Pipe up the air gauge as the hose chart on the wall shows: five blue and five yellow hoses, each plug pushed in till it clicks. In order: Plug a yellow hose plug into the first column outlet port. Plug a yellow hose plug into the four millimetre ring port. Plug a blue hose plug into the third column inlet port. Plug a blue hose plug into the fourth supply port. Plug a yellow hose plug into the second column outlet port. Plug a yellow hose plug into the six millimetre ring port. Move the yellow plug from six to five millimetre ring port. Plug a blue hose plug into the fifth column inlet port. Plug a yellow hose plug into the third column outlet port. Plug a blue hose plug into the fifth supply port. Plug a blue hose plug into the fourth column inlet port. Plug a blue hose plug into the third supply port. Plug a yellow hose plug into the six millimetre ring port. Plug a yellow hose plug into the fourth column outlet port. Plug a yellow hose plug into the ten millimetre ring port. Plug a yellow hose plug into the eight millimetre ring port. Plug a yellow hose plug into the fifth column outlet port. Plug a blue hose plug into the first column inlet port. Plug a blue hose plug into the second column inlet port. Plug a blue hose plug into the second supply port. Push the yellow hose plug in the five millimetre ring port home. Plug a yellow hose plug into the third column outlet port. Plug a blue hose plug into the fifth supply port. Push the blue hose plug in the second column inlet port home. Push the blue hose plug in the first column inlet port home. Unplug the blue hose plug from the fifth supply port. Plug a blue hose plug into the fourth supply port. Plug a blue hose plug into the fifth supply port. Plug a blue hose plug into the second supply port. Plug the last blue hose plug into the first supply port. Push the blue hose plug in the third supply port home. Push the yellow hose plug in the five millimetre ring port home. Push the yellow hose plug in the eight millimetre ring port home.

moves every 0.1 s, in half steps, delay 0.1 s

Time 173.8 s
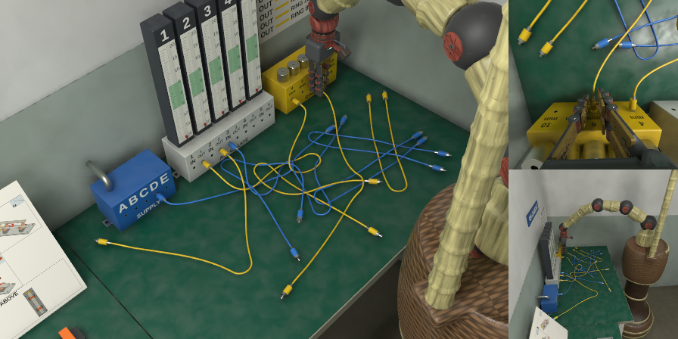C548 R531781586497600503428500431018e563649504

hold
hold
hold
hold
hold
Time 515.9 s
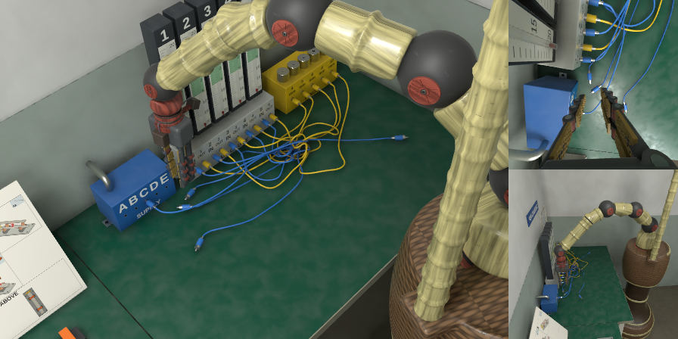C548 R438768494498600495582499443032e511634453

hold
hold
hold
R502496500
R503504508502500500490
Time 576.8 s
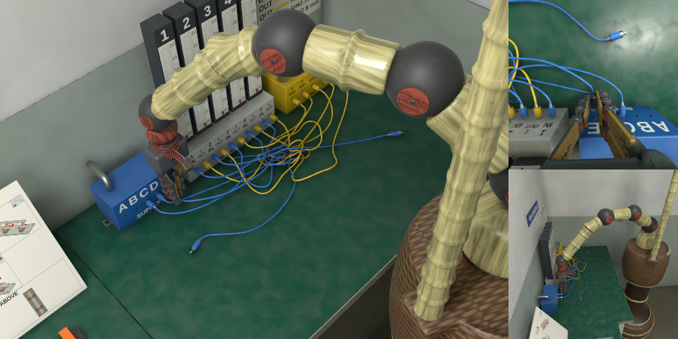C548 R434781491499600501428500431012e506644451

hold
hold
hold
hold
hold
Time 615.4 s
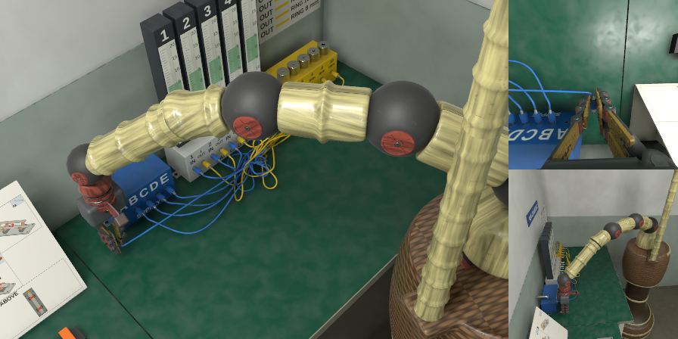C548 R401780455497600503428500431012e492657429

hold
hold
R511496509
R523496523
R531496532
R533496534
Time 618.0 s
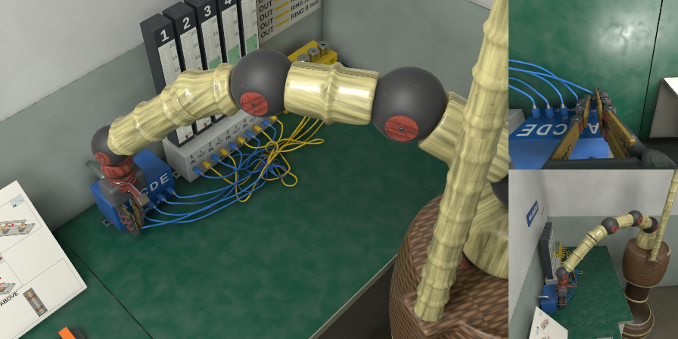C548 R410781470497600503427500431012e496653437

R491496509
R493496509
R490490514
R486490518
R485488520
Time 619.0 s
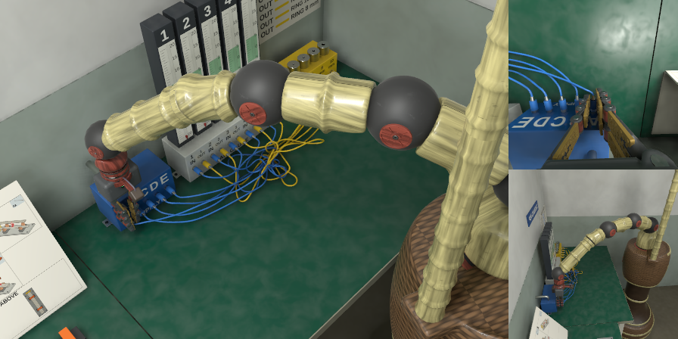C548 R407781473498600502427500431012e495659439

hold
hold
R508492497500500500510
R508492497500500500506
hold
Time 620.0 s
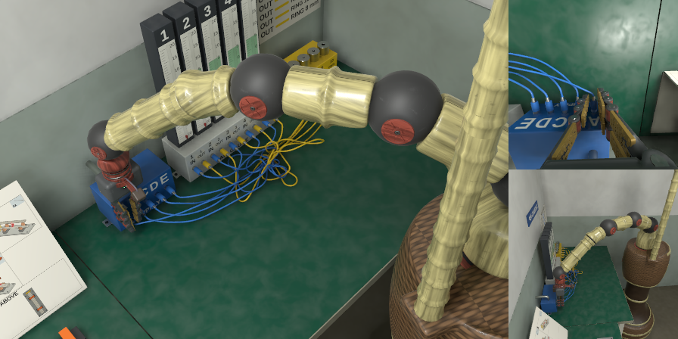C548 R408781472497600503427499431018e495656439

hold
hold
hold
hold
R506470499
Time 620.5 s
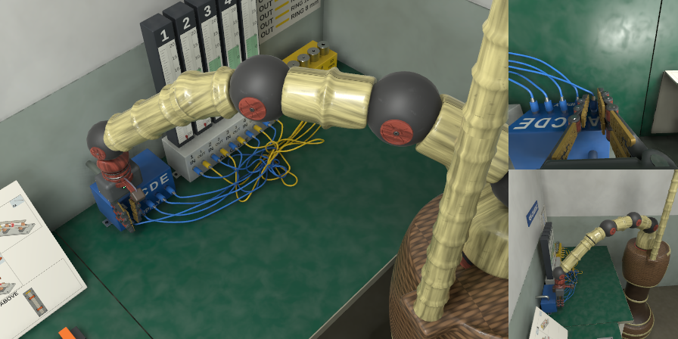C548 R408781472497600503427499431018e495657439

R510444503
R523434517
R538446529502502500500
R552474541
R555502545500502500500
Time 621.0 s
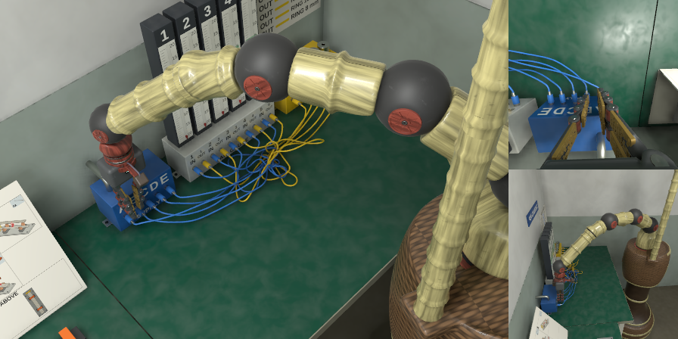C548 R412770476496600503427500432018e499645440

R539526531
R518532512
R508522499
R502504500
R502492500
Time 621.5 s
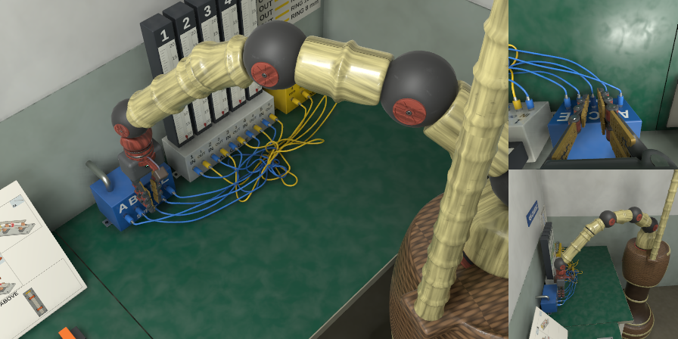C548 R420776482497600503426500432018e501645444

hold
hold
hold
R500510502
R499522504
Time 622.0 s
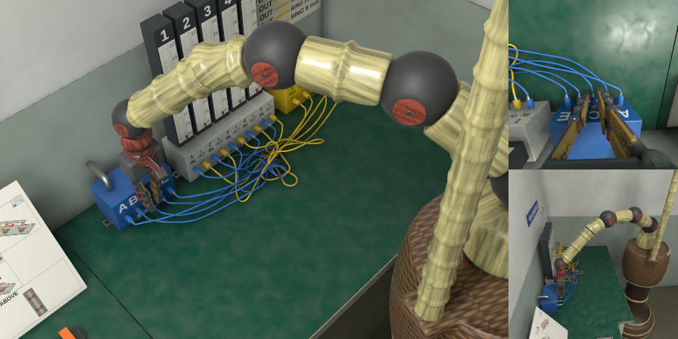C548 R420776483496600503426500432018e501645444

R500526502
R502520500
R504508499
R506500499
hold
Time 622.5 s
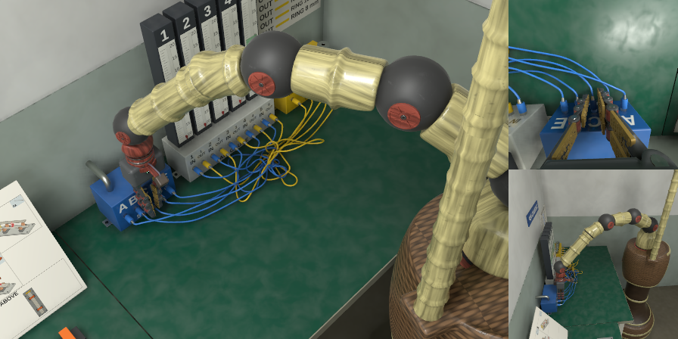C548 R419782484497600503426500432018e500650445

hold
R500496500502500502500
R498498500504500501482
R500498498502500502500
R502496498
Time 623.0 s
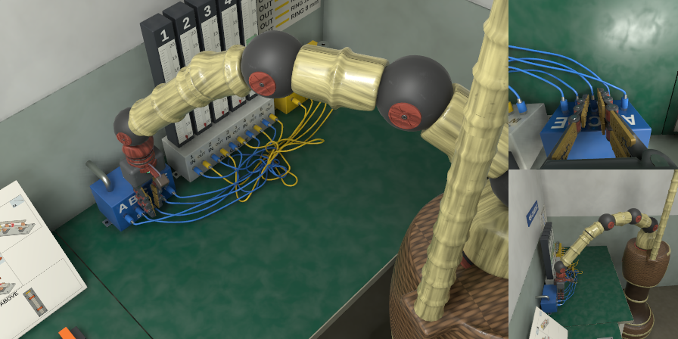C548 R419782484496600505426500433018e500650445

hold
hold
hold
hold
hold
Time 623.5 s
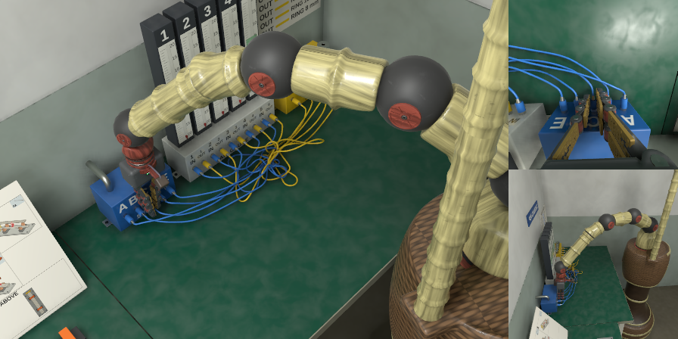C548 R419782484495600505426500432012e500650445

hold
hold
R504494499500500500500
R504494499500498498500
R502492502
R500490502500500500500
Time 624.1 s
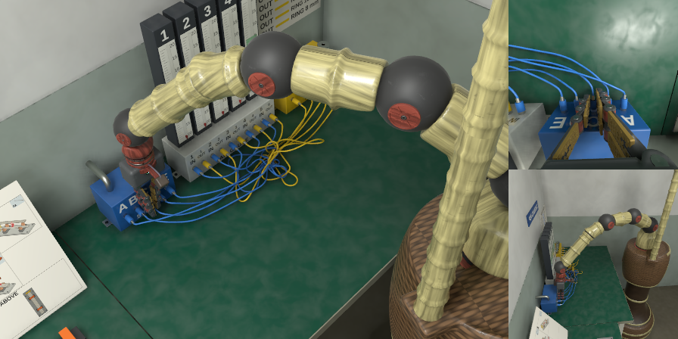C548 R419782484496600504427500432012e500650445

R495490509
R492488513
hold
hold
R499492504
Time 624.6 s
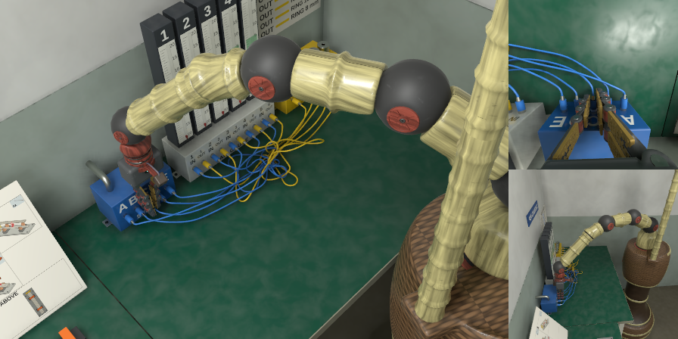C548 R419782484498600503427500431012e500652446

R506494497
R507494495
hold
hold
R508494497500502500510
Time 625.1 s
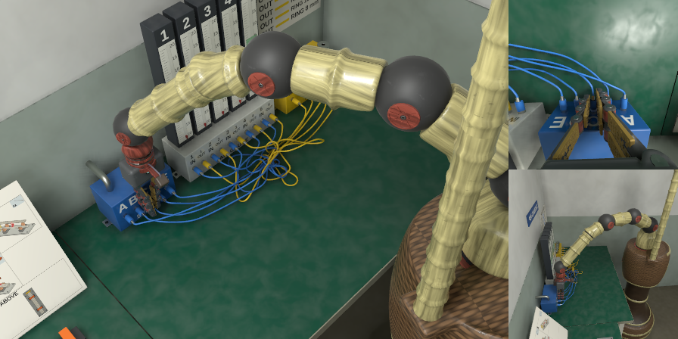C548 R419782484496600504427500431012e500650445

R508494497500502500506
hold
R506494497
hold
hold
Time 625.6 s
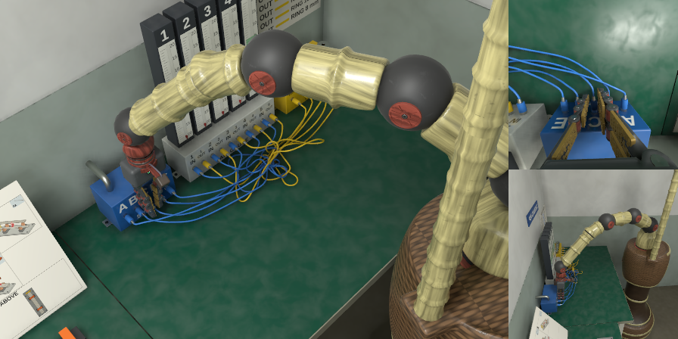C548 R420781484496600504427500432018e500649445

hold
hold
hold
R504470499
R506442503
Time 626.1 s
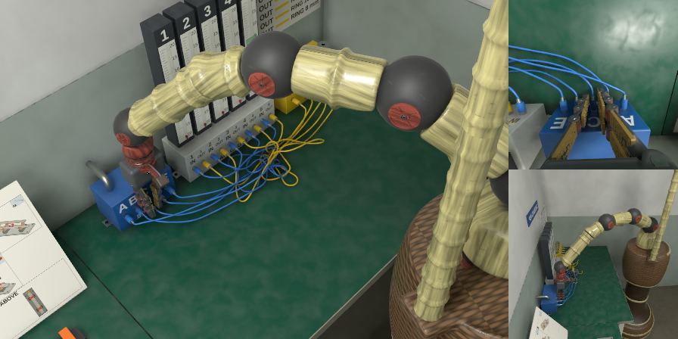C548 R419782483496600504427500432018e500650445

R511408509
R522394513
R537394531
R557412548
R574444566
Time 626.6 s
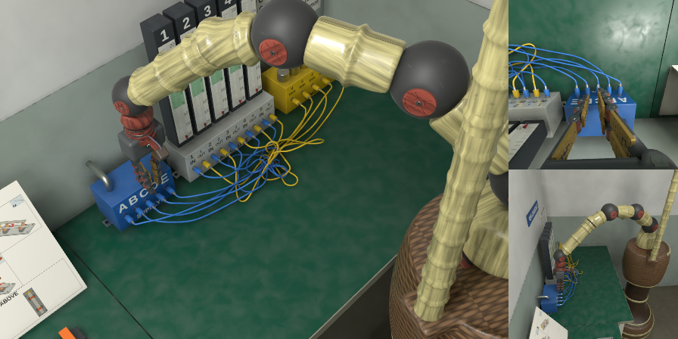C548 R424760487495600505427500432018e507632445

R586472577
R592490582
R590494582
R592496580
R592496578
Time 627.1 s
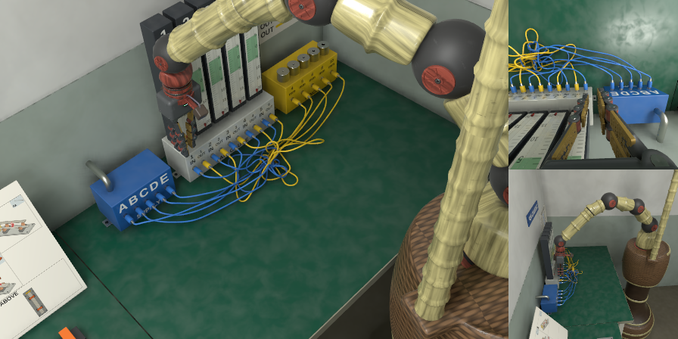C548 R446753508495600504427499432018e520622455

R592494580
R592496580
R592496580
R590496580502500498500
R590496582
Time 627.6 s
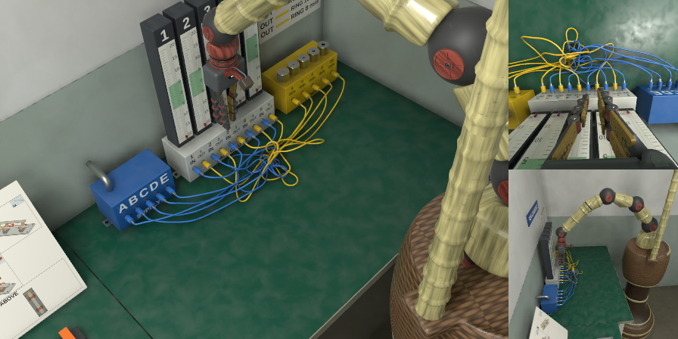C548 R470753529495600503427499432018e532619467

R590496580
R592496580
R592496580
R592496580500502498500
R590496580
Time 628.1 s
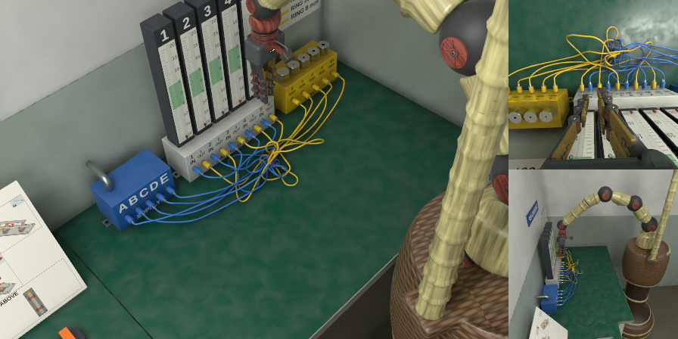C548 R495752552496600504427499432018e545620478

R590498580
R588506579
R581530571
R569560559
R543578536
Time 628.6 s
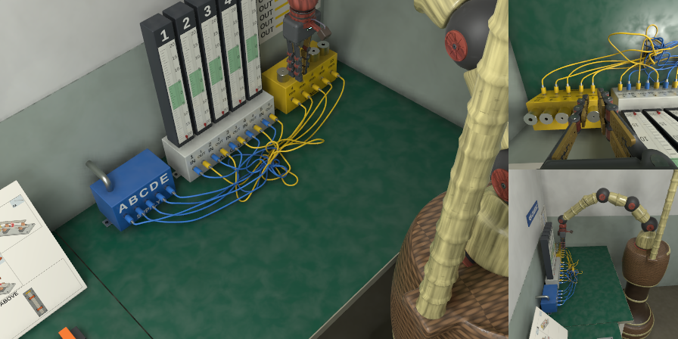C548 R518755573496600503426499432018e557627490

R520582515
R506566503
R502544498
R499518496
hold
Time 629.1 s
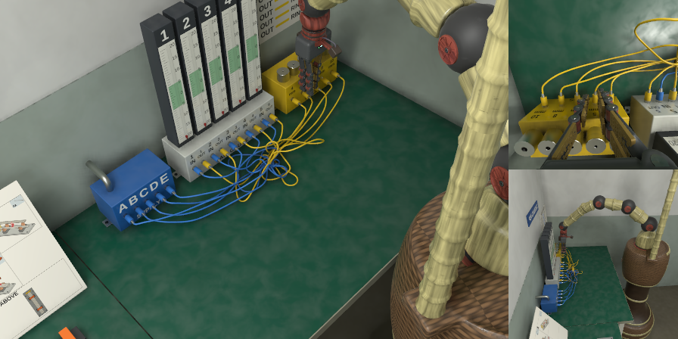C548 R524774579496600503426499433018e558642497

R502498498
hold
hold
hold
hold
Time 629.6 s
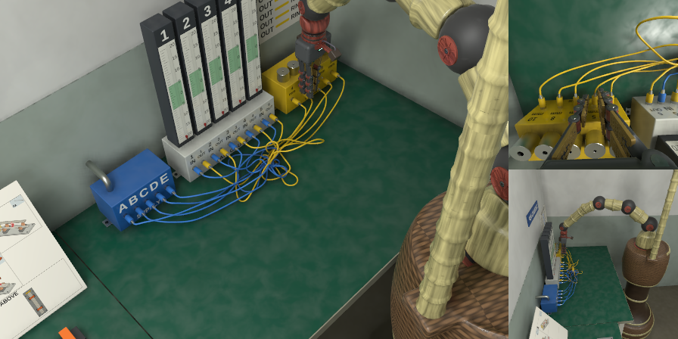C548 R524776579496600504426500433018e558642497

R502498498
Re493508509
hold
hold
hold
R502506498
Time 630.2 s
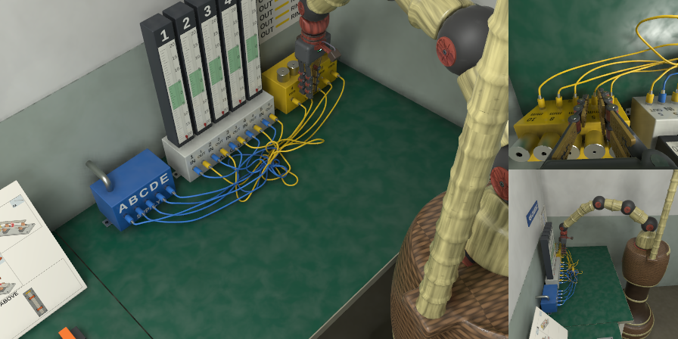C548 R524776579496600504426500433018e558642498

R500518498
R500524498
R500520500
R502510500
hold
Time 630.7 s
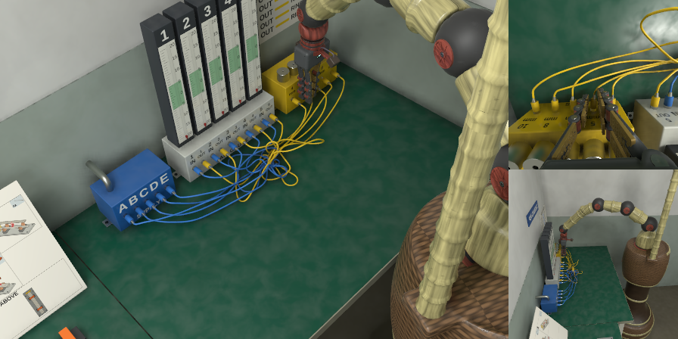C548 R523781579497600503426500433018e557646499

hold
R502502500502500502500
R501508504502500502482
hold
hold
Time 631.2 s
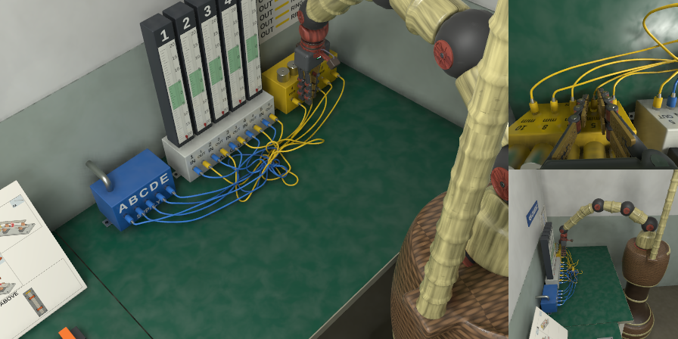C548 R523783579496600504426500432018e557647499

R502496500
hold
hold
hold
hold
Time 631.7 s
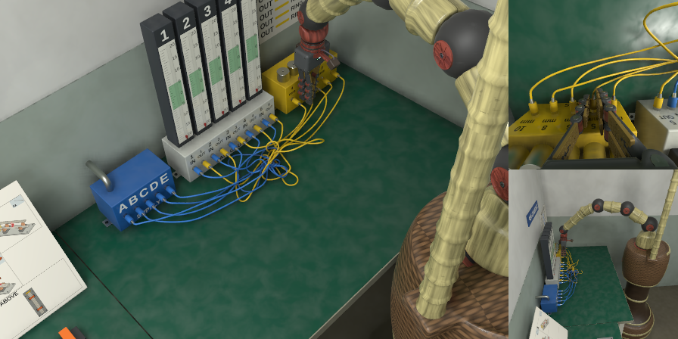C548 R523783579496600504426500432013e557648499

hold
hold
hold
hold
R502498500495496495500
R504498499490492489500
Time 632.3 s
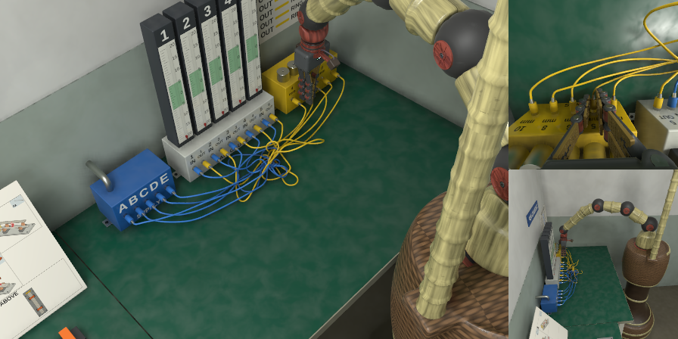C548 R523783579496600504426500432012e557648499

R502496500493494491500
R498496502
R495494507
R490492512
hold
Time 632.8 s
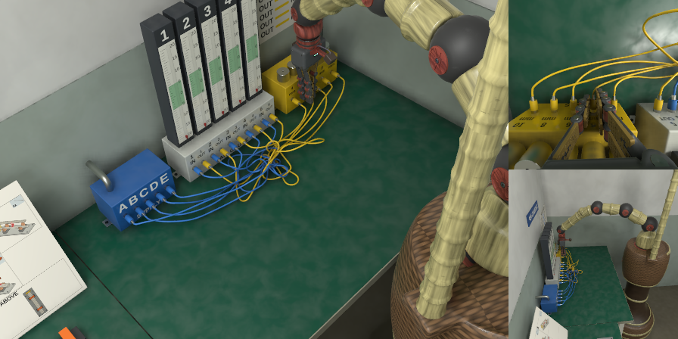C548 R523782579502600498429500430012e555652501

hold
R499496504
R504500497
R505500495
hold
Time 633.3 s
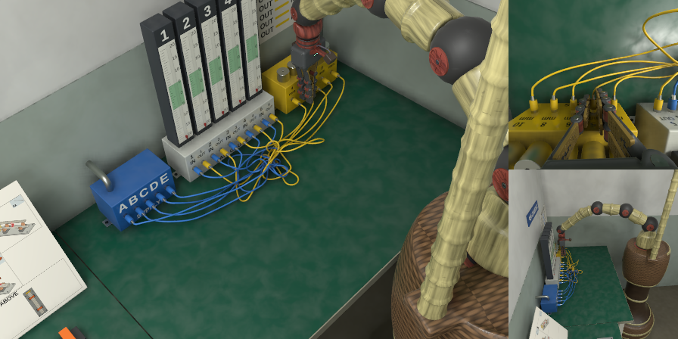C548 R523782580502600499429500430012e555652501

hold
R503500495500498500510
R503500495500498500506
hold
hold
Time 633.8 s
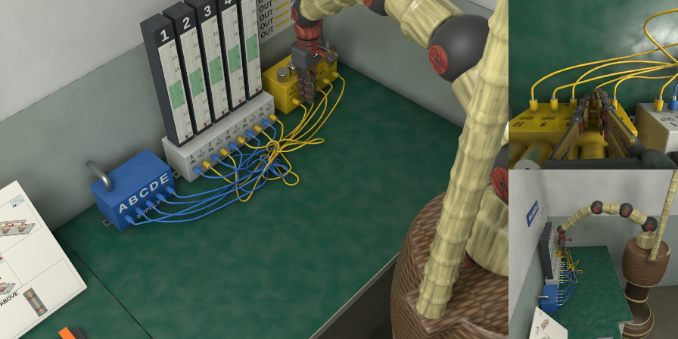C548 R523782579501600499429500430013e555651500

hold
hold
hold
hold
R502496498514504516500
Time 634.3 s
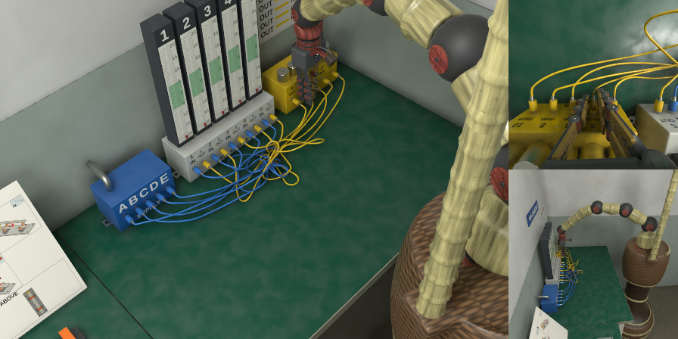C548 R523783579502600499429500429018e555651500

R504496497526508529482
R507492495521508523500
hold
hold
R500500502
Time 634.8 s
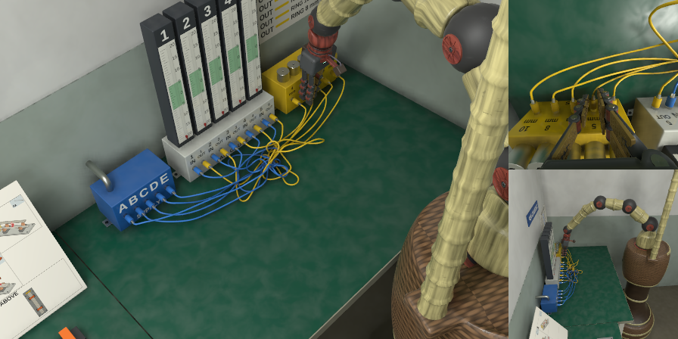C548 R524782579488598513426500433018e560642497

hold
hold
hold
hold
hold
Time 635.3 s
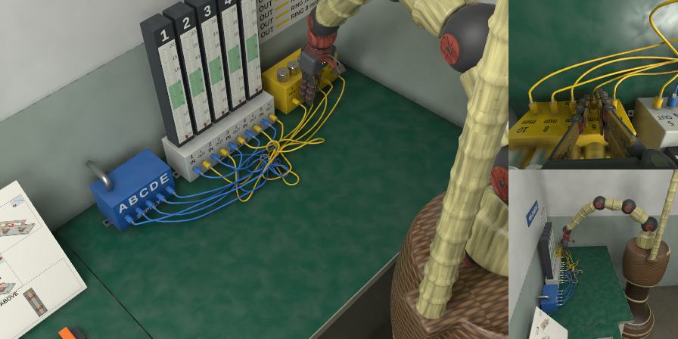C548 R524783579488599512426499433012e560643498

hold
hold
R502492500490498489500
R500488500481496480500
R500490502486498486500
R498492502
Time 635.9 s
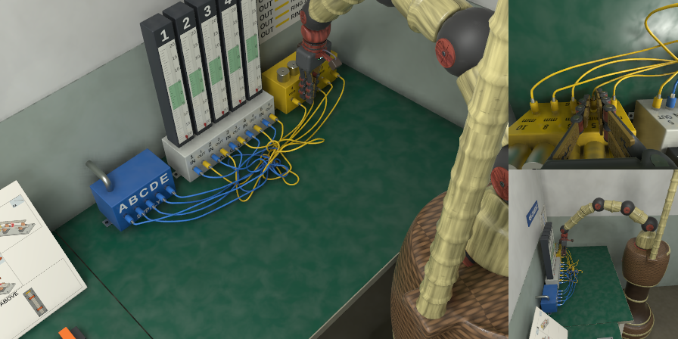C548 R523782579496600503427500432012e557647499

R495492507
R490492512
R490492514
R493492511
R499494504
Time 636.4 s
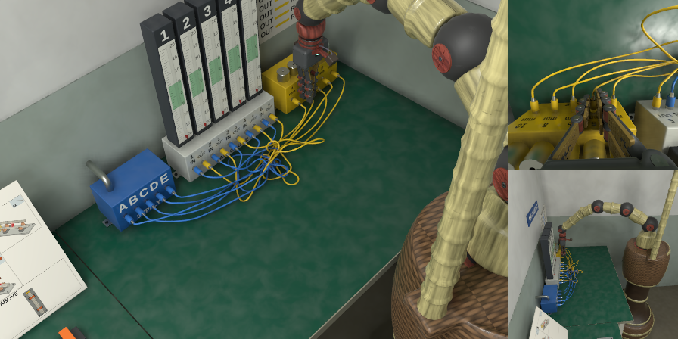C548 R523782579499600500427499432012e556650500

R505496495
R505496495
R505496495
hold
hold
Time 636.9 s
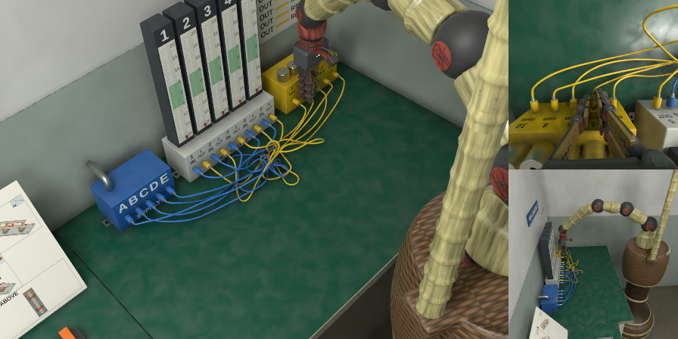C548 R523782579498600502427500432012e557648500

hold
R505496495500498500510
R505496495500498500506
hold
hold
hold
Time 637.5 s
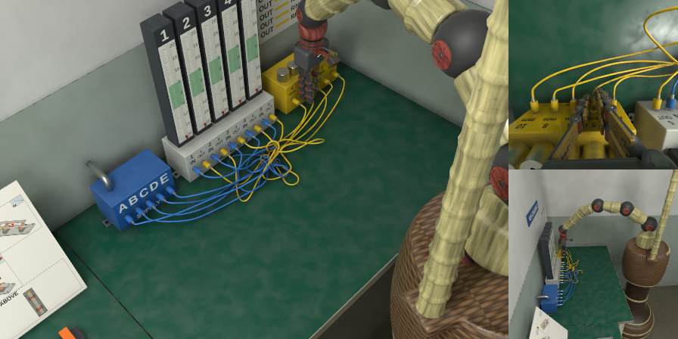C548 R524782579498600502428500431017e557647499

hold
hold
hold
hold
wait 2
R504476499
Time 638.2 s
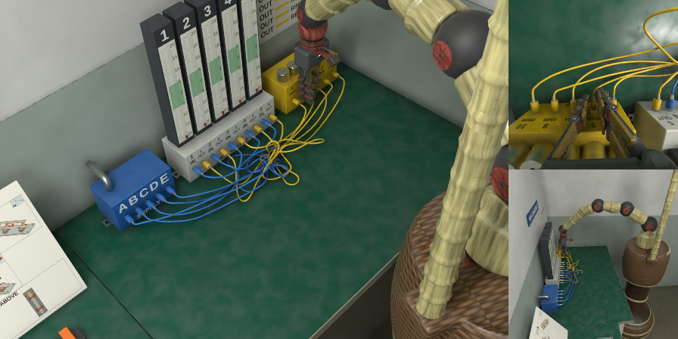C548 R524782579498600502428500431018e557648499

R506454501
R514440510
R527444518500502502500
R546460538
R562480550500502502500
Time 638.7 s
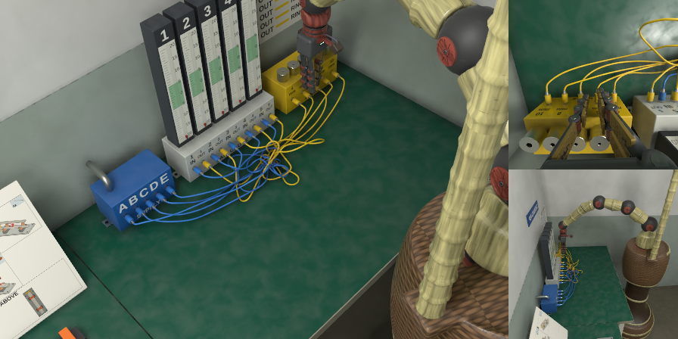C548 R526771581497600503427500431018e559641498

R562504550
R550518539502502502500
R529528520
R511526507
R502514498
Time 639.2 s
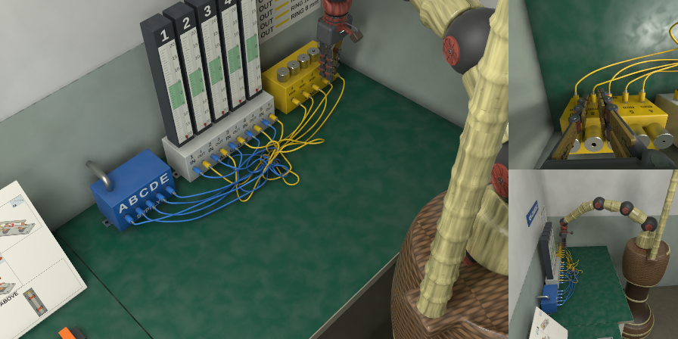C548 R539773593495600503426499433018e567647504

hold
hold
hold
R500510498
R498524498
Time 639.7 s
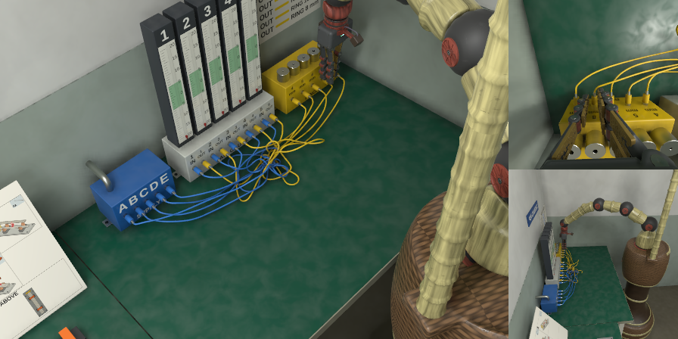C548 R540775593496600504426499433018e567649504

R498528498
R498522500
R500510498
hold
hold
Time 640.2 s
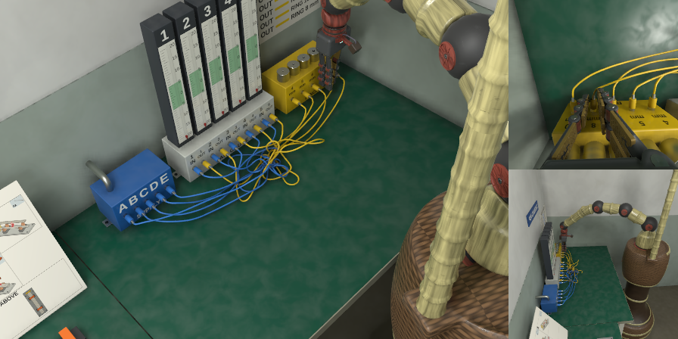C548 R539782593496600503426499432018e566654505

hold
R502498498
hold
R500500500509500509500
R500502500518500516482
R504500499514500512500
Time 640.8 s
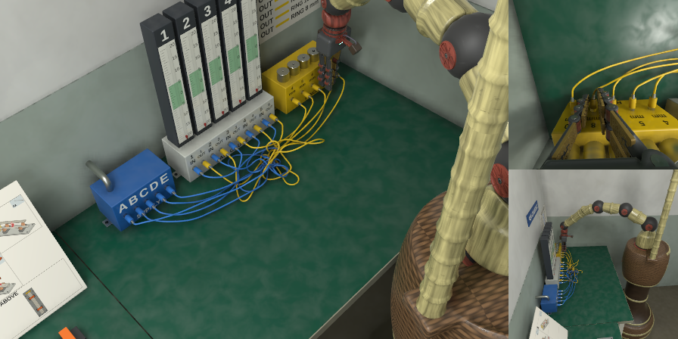C548 R539782593494600506426499432018e567653505

hold
hold
hold
hold
R500496500
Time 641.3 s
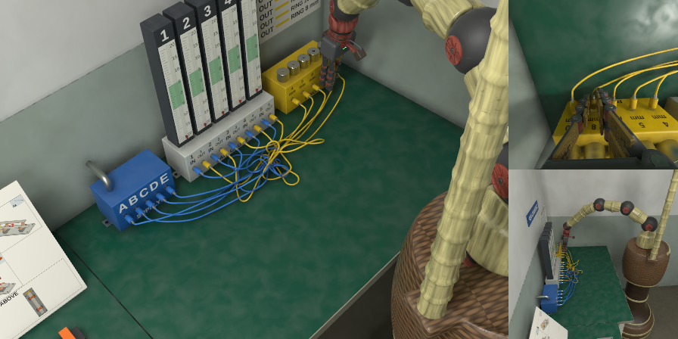C548 R539783593489599512426499432013e569650504

hold
hold
hold
R498492502486498486500
R498486502474494473500
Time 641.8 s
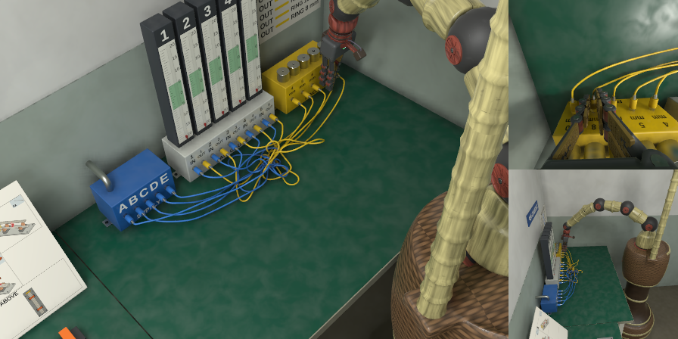C548 R539783593489599512426499432012e569650504

R496488503483494480500
R495492505497498494500
R493490507
R488488512
R488488512
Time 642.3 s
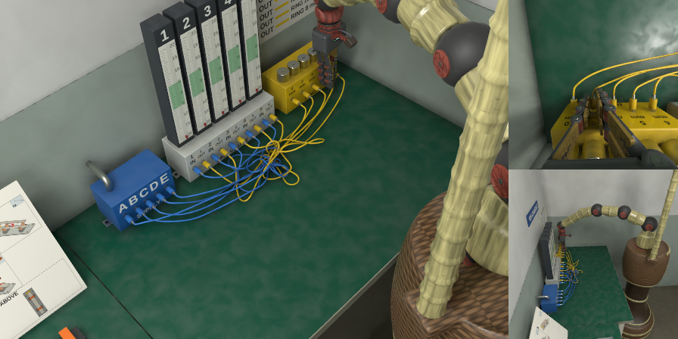C548 R539781594502600497428500430012e564661506

R489490510
R497492505
R504494497
R503496495
hold
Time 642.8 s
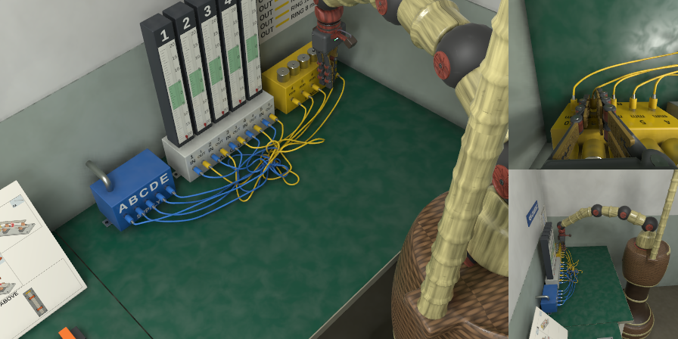C548 R539781594502600498428500430012e564661506

R501494496
hold
R501494496500500502510
R501494496500500502506
hold
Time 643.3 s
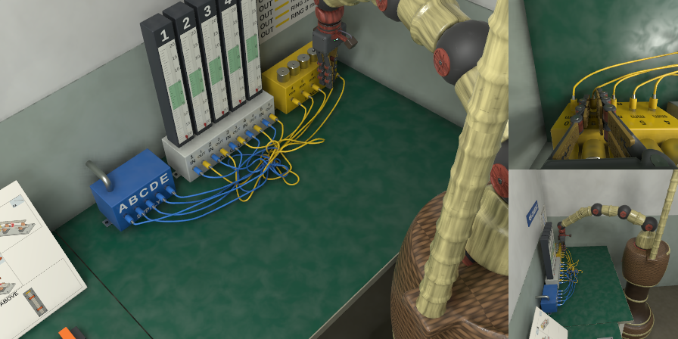C548 R539781594501600498428500431012e564659506

hold
hold
hold
hold
hold
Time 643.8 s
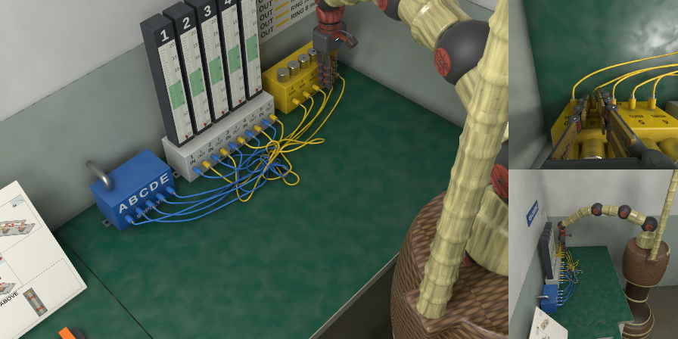C548 R538781593501600499428500430018e565659506

hold
R503472495
R507442493500500500540
R514412486500500500540
R526398472500500500540
